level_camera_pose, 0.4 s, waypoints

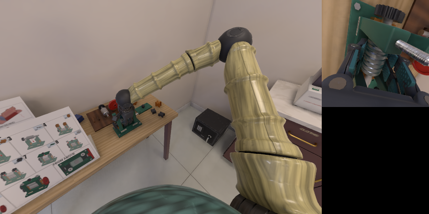R -226 508 473, -26 92 28, -61 -38 70, 42. Camera 1360, 0 65 76, 100 0 0
R444627368474592528439462570042

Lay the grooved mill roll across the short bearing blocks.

R443627368474592528440462570054
